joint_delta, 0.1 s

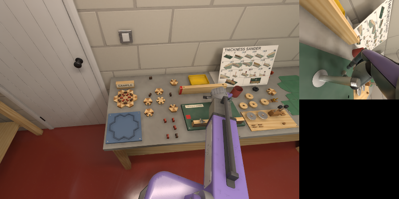R joints 0 78 100 -38 -48 20, 713 -100 53, -8 -45 -89, 98 -19 0, 7, tips 15 28 121, 16 64 123, 6 36 85, -9 31 77, -18 32 69. Torso joints 699. Base. Camera 27 196 831, 57 20 -80, 33 -94 0

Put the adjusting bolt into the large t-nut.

R502499502507496493507t499496501i499505500m500501502r500500501l500500502 B500500500
